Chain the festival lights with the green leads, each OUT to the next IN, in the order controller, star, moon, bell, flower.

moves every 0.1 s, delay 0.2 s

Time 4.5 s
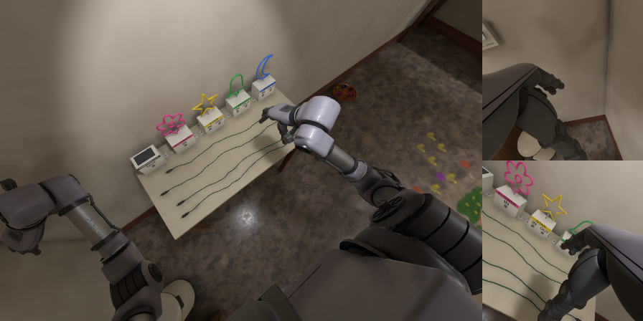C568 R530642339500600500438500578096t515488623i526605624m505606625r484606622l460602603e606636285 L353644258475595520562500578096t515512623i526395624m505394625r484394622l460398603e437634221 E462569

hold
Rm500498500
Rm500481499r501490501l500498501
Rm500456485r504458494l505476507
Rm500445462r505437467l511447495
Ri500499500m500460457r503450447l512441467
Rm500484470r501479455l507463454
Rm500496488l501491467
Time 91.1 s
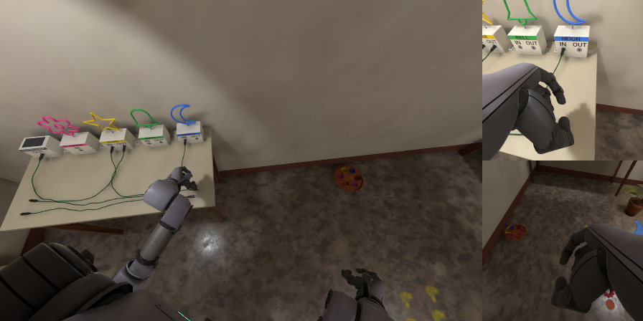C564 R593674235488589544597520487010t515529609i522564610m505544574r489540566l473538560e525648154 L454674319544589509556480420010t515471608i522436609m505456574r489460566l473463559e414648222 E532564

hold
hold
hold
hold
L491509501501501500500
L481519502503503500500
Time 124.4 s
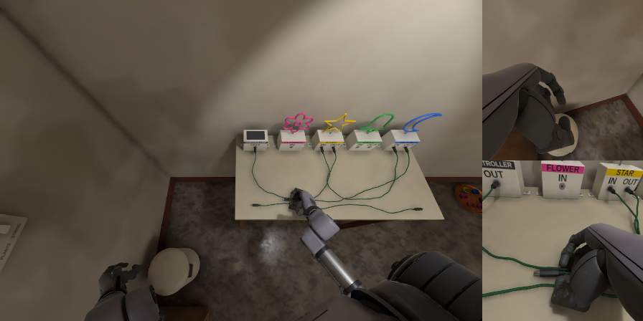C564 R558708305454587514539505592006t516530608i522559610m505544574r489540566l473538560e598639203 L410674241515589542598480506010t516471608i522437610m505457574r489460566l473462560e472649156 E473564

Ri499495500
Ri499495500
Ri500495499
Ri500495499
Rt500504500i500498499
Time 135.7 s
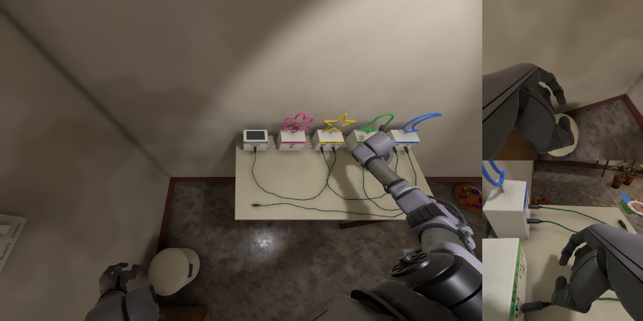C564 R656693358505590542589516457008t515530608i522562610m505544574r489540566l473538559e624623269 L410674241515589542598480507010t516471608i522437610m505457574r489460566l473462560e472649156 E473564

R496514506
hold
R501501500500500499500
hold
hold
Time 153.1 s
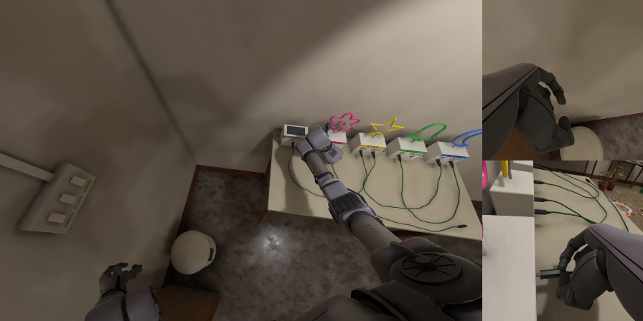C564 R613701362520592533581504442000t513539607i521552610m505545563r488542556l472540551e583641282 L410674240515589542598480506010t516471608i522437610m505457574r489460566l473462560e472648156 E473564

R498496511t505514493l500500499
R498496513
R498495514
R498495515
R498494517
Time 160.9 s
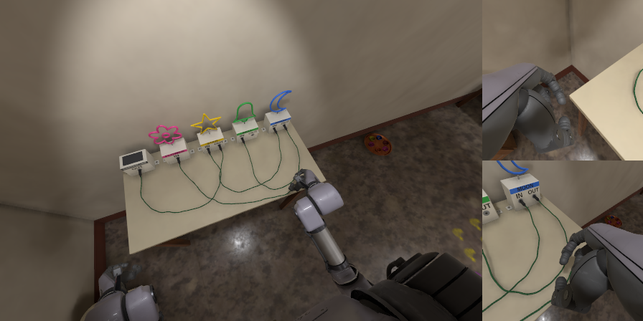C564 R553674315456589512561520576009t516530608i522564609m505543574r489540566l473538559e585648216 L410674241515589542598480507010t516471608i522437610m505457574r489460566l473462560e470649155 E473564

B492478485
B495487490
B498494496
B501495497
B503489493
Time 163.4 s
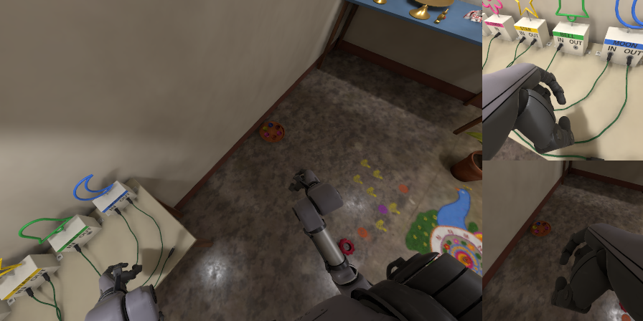C564 R553674315456589512561520576009t516530608i522564609m505543574r489540566l473538559e585648215 L410674241515589542598480506010t516471608i522437610m505457574r489460566l473462560e470649154 E473564

B506469481
B504478486
B502487492
hold
hold
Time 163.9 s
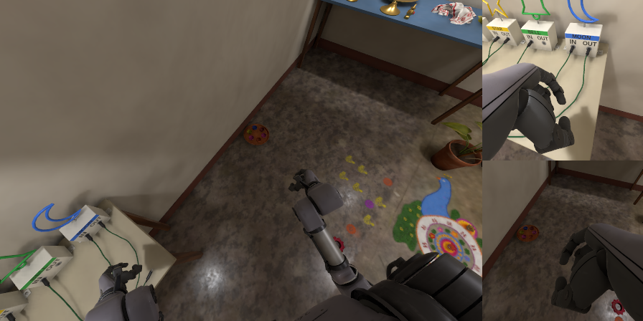C564 R553674315456589512561520576009t516530608i522564609m505543574r489540566l473538559e586648215 L410674241515589542598480506010t516471608i522437610m505457574r489460566l473462560e471649156 E473564

B500500500
E510500
E533500
E566500
E599500
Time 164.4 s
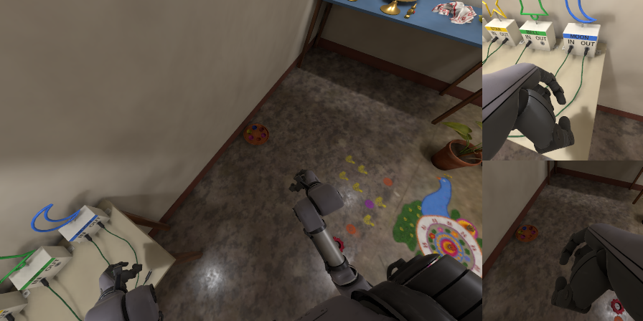C564 R556674313457589514564520574009t516530608i522564609m505543574r489540566l473538559e586648212 L410674244517589542598480503010t516471608i522437610m505457574r489460566l473462560e469649157 E475564

E626500
E639500
E638500
E621500
E593500
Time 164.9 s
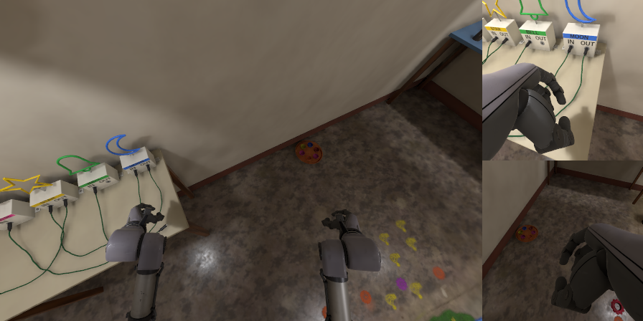C564 R586674275470589534593520530009t516530608i522564609m505543574r489540566l473538559e560648173 L425674290536589527585480452010t516471608i522437610m505457574r489460566l473462560e431649186 E506564

E556500
hold
hold
hold
hold
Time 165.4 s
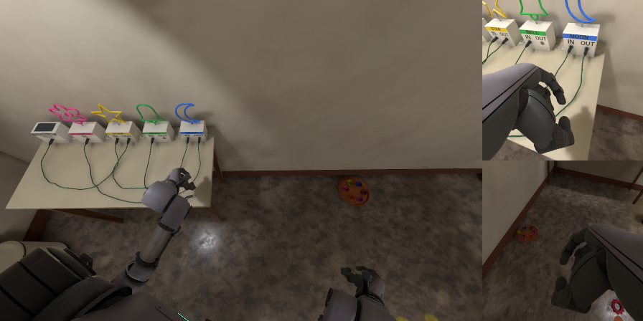C564 R593674239485589543598520492009t516530608i522564609m505543574r489540566l473538559e529648155 L450674316544589511560480423010t516471608i522437610m505457574r489460566l473462560e416649217 E529564

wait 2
L490508495501500500500
L479518489503500501500
L467530483505500501500
L465535481507500501500
L469537482509501501500
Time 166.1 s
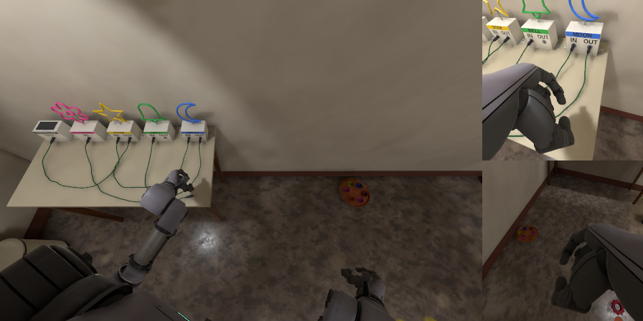C564 R593674239485589543598520492009t516530608i522564609m505543574r489540566l473538559e529648155 L447678314543589513560482422010t516471608i522437610m505457574r489460566l473462560e408645214 E529564

L477534485509501501500
L486529490507501500500
L493521495504500500500
L497512499
hold
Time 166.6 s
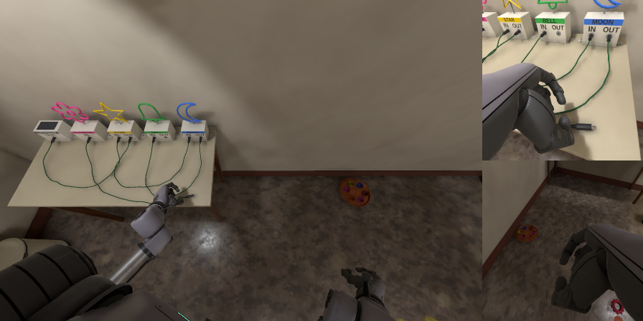C564 R593674239485589543598520492009t516530608i522564609m505543574r489540566l473538559e529648155 L433695306542588524559493420010t516471608i522437610m505457574r489460566l473462560e393632203 E529564

hold
hold
hold
L505505502
L510510504500501500500
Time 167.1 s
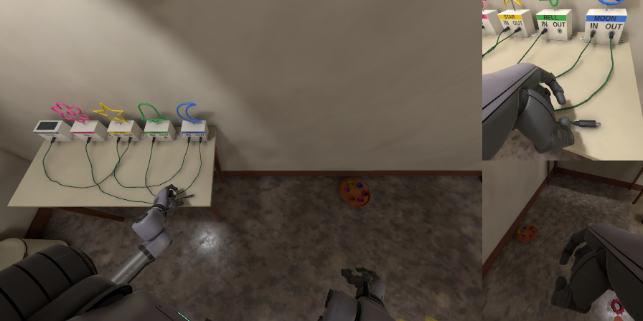C564 R593674239486589543598520492009t516530608i522564609m505543574r489540566l473538559e529648155 L432698306542587525560495420010t516471608i522437610m505457574r489460566l473462560e393632203 E529564

L512516504
L510519503
L506518502
L504515501
L502511501
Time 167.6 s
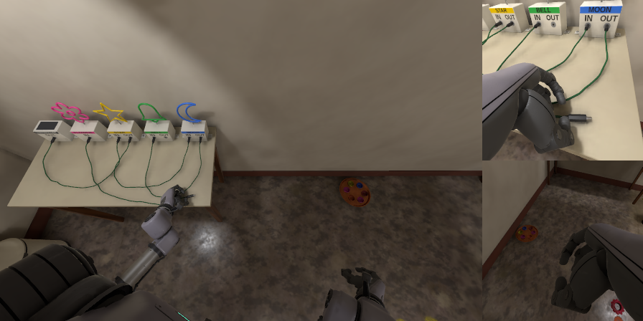C564 R593674239486589543598520492009t516530608i522564609m505543574r489540566l473538559e529648155 L437706308542587525559495419010t516471608i522437610m505457574r489460566l473462560e402638204 E529564

L500507500
L499504500
hold
hold
hold
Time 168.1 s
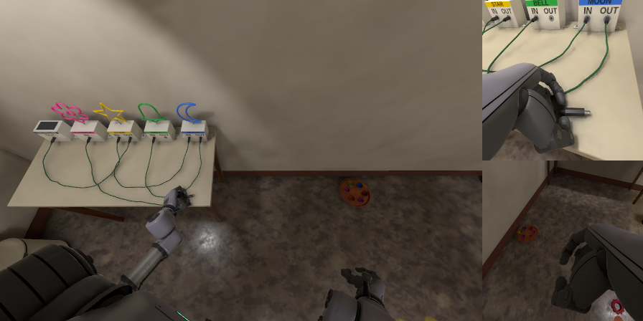C564 R593674239486589543598520492009t516530608i522564609m505543574r489540566l473538559e529648155 L437709308542587525559495419010t516471608i522437610m505457574r489460566l473462560e404639204 E529564

Lt500497500i500504500
Lt500495500i500505500
Li500505500
Li500505500
Lt499498500i499505500
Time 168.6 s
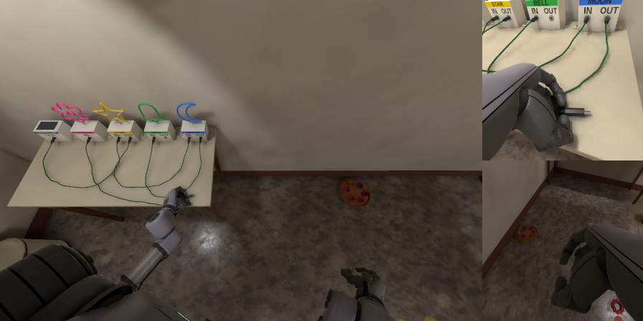C564 R593674239486589543598520492009t516530608i522564609m505543574r489540566l473538559e529648155 L437709308542587525559495419004t516468608i522441610m505457574r489460566l473462560e404639205 E529564

Lt499498501i499505500
Lt500501500i500501499
Lt501497499i500504498m500500499r500500499l500500499
Lt501495497i500506496m500500497r500500497l500500497
L500501500t500494498i499507497
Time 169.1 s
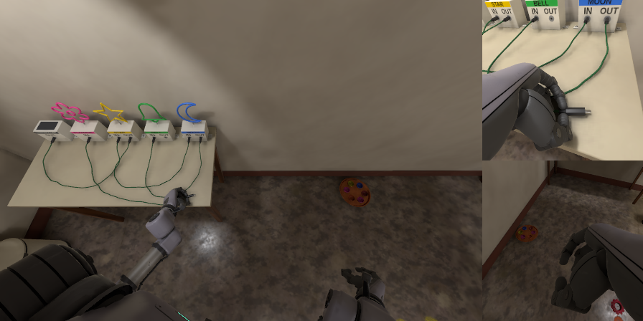C564 R593674239486589543598520492009t516530608i522564609m505543574r489540566l473538559e529648155 L437709308542587525559495419000t516466608i522445610m505456574r489460566l473462559e403639204 E529564

Lt500493497i499507496m500500497r500500497l500500498
Lt501492497i500508496m500500497r500500497l500500498
Lt501492497i499507496m500500497l500500498
Lt501494498i499506497m500500497r500500497l500500498
Lt501493498i499507496m500500497l500499498
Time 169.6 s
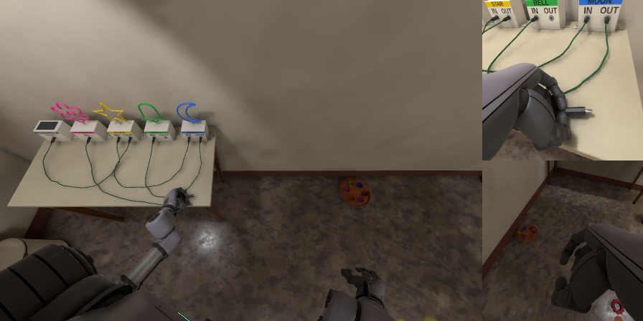C564 R593674239486589543598520492009t516530608i522564609m505543574r489540566l473538559e529648155 L437709308542587525559495419000t515464607i521448609m505456569r489460561l473462555e403639205 E529564

Lt502492497m500500497r500499497l500499498
Lm500500497l500499498
L499496501i500508495m500500497r500499498l500499498
L498488503
L495481507500496499500m500499499r500499499l500499499
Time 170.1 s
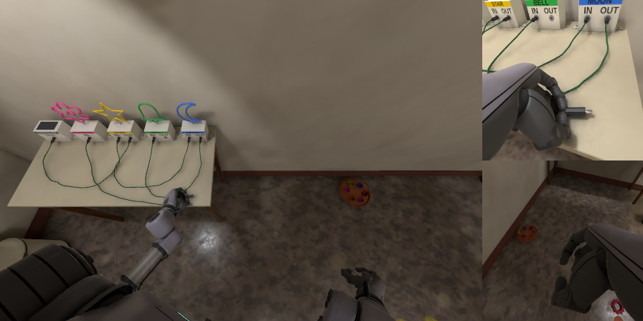C564 R593674239486589543598520492009t516530608i522564609m505543574r489540566l473538559e529648155 L437709308542588525559494419000t515463607i521448609m505456564r488459557l472461552e403639205 E529564

L490479513498488499500t501495499i499506497m500499499l500499499
L485479520496481498500t501497499i500504498m500499500r500499499
L482482526494476497500t501496499m500500501r500499500
L479485529494474497500t502495498i500505497l500500501
L478488531494473498500t502494498i500506496
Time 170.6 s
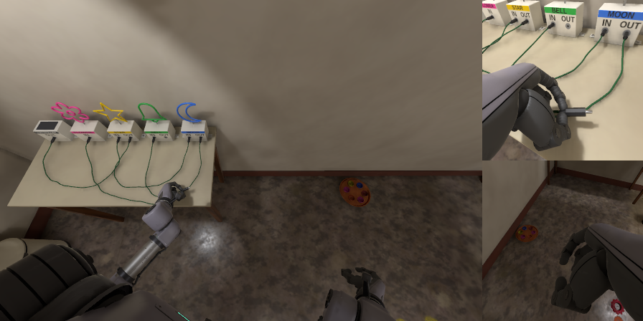C564 R593674239485589543598520492009t516530608i522564609m505543574r489540566l473538559e529648155 L431699316538588530576489436000t515464608i521448610m505455563r488457556l472460551e399640211 E529564

L478492531494473498500t502493497i500507496m500500499
L478494533494473497500t502492497i500508495l500500499
L477495534493473497500i499509495
L476497535493473498500t502492497
L477499535494473498500r500500499
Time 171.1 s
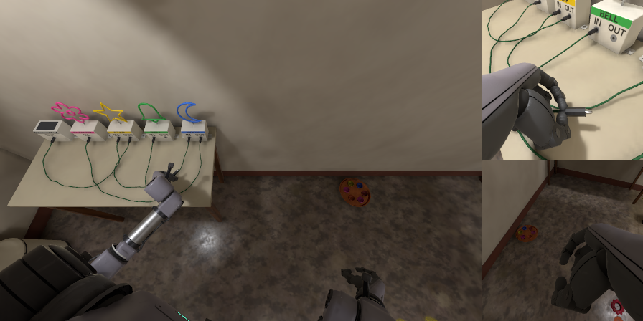C564 R593674239486589543598520492009t516530608i522564609m505543574r489540566l473538559e529648155 L420695330529589536595479475000t515463608i521448610m505455563r488457556l472460551e397644229 E529564

L478501536494473498500t502491496
L478502538493473497500
L479504539493474497500
L481507537494476498500
L485510535495480498500
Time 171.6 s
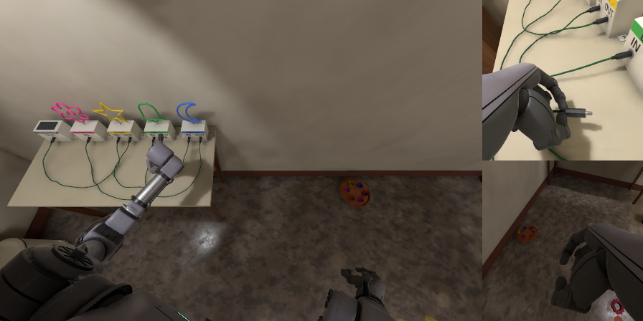C564 R593674239486589543598520492009t516530608i522564609m505543574r489540566l473538559e529648155 L408695349516592536593474524000t514463608i521448610m505456563r488457555l472460551e400644257 E529564

L490510528497487499500
L494509521499494500500
L497508512
hold
hold
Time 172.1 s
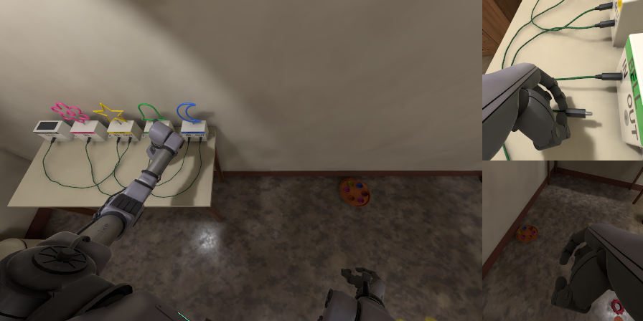C564 R593674239486589543598520492009t516530608i522564609m505543574r489540566l473538559e529648155 L401700365510594533583474549000t514463608i521448610m505456563r488457555l472460551e412640280 E529564

hold
L500501510501500501500
L500502519502501501500
L501501522502501501500
L500501517501501501500
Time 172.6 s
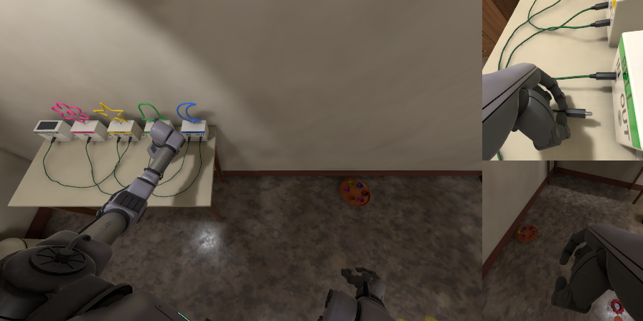C564 R593674239485589543598520492009t516530608i522564609m505543574r489540566l473538559e529648155 L401701367509594534584474549000t514463608i521448610m505456563r488457555l472460551e413640281 E529564

L500500512
L500500508
L501499505
L500499503
Lt503494498i500507496m500499500
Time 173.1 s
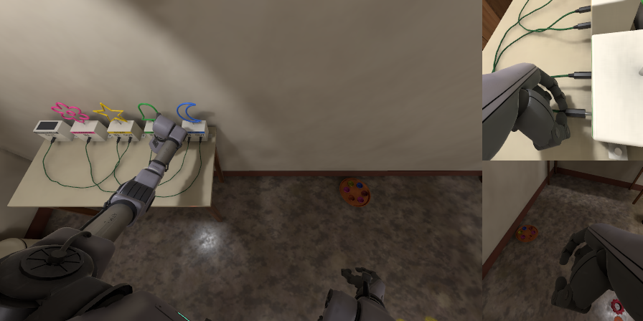C564 R593674239486589543598520492009t516530608i522564609m505543574r489540566l473538559e529648155 L401702374509593535584474547000t514463608i521448610m505456563r488457555l472460551e419637288 E529564

L500499502t503493497
Lt503492497i500508495
Lt503491496i499509494
Lt503490495i499511493r500500501
L500499502501499500500t504485492i499515489l500500501
L500498503t504484491i499516488
L501497505
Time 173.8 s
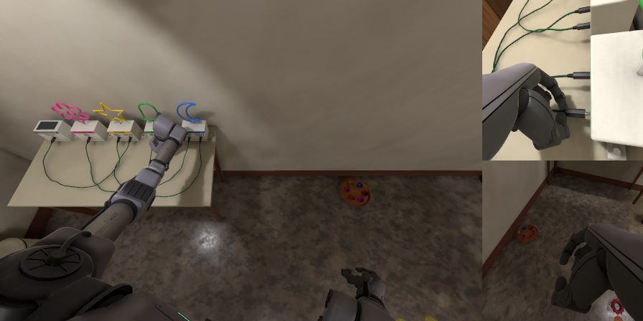C564 R593674239485589543598520492009t516530608i522564609m505543574r489540566l473538559e529648155 L401701375509593535584474547000t514462608i521448610m505455563r488457556l472460551e420637289 E529564

L502497506t505485492
L502497508
L503497509501500500500
L503496511
L503495512
